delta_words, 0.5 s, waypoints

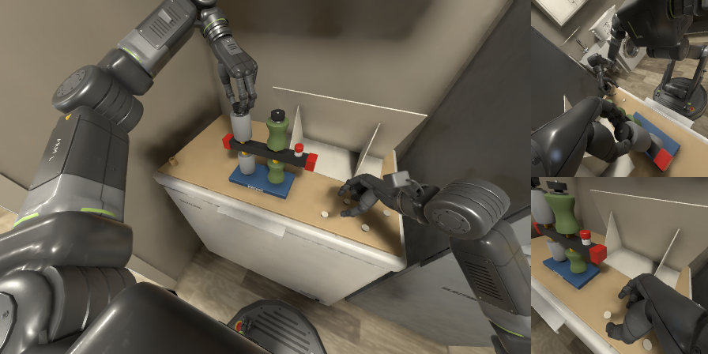R 195 394 265, -50 87 8, 15 0 99, 32, tips 16 15 124, 15 79 125, 6 43 74, -10 40 66, -22 39 59. L -76 213 458, 0 100 0, -72 0 70, 30, tips 15 -25 124, 24 -70 125, 6 -69 126, -10 -42 56, -22 -42 51. Base. Head 23 44. Camera 1352, -2 74 68, 100 3 0

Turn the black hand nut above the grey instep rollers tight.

R left 1 open 1t501500500i500500500m500500500r500500500l500500500 L left 1 near 1 ccw 48 open 9t501504500i500496500m500496500r500501500l500500500 B500500500
